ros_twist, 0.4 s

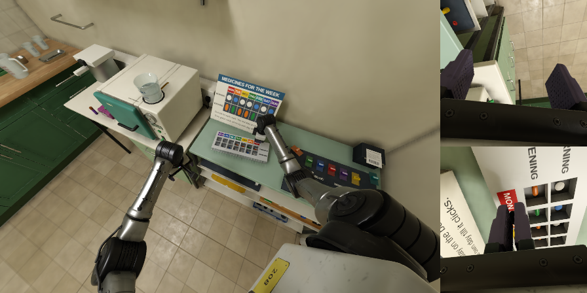R 411 -544 957, 0 0 -100, -49 87 0, 7. L 512 -76 1077, 0 0 -100, 0 100 0, 94. Base. Camera 210 -45 1715, 37 -34 -87, -67 -74 0

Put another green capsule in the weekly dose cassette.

right_twist: {linear: {x: 0.219, y: 0.148, z: -0.011}, angular: {x: 0.00, y: 0.01, z: 0.07}}
right_gripper: {position: 0.000}
left_twist: {linear: {x: 0.000, y: 0.000, z: 0.000}, angular: {x: 0.00, y: 0.00, z: 0.00}}
left_gripper: {position: 0.094}
cmd_vel: {linear: {x: 0.000, y: 0.000}, angular: {z: 0.000}}
